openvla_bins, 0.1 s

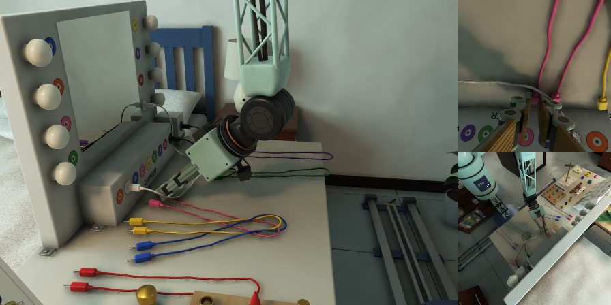R -146 88 912, -65 48 59, -46 37 -81, 12. Camera 479, -2 -91 -41

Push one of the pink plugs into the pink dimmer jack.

129 123 125 128 128 128 0
